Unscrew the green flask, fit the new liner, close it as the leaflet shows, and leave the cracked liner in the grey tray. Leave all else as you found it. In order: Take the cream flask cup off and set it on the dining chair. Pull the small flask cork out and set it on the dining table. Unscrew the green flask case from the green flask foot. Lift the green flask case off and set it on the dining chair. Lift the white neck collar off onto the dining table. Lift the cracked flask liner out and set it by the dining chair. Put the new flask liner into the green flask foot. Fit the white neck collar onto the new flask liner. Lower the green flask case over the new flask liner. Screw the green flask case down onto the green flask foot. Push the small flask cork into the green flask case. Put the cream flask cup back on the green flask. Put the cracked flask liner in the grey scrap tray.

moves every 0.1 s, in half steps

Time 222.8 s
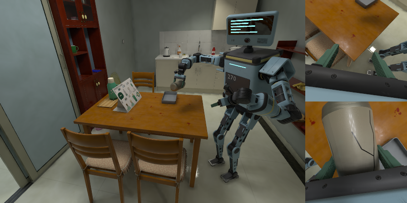C526 R561641624479594473420499559089e626577692 L607619475472561574593501536080e693616436

R470546594505476497500e518508513
R472548593504478499500
R470548592504478499500
R470550592504478499500
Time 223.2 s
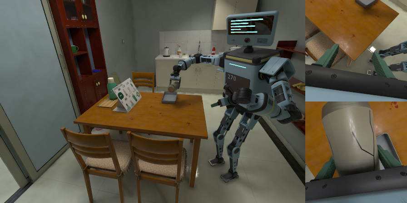C526 R554652645486595473410499544089e629580694 L607619475472562574593501536080e693616436

R471548590504476499500
R470548592504476499500
R470548592504478499500
R473550591506478499500
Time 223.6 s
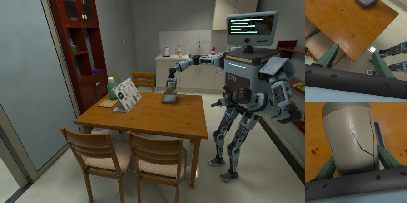C526 R548663665492596473404500528089e625583691 L607619475472562574593501536080e693616436

R478552573504482499500
R484552550504488499500
R491546527
R497532508e486512486
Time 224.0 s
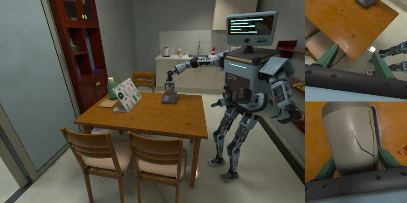C526 R545674674495597475402500521089e619590685 L606619475472562574593500536080e693616436

R500516500e491502492
hold
R500498500500498500500
hold
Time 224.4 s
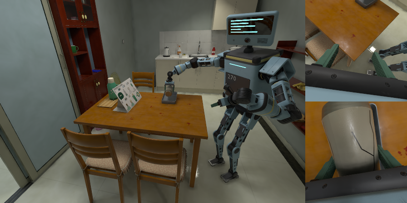C526 R545675675495597475402500520089e618590684 L607619475472562574593501536080e693616436

R500498498
R500500498
R500508500
R500518500
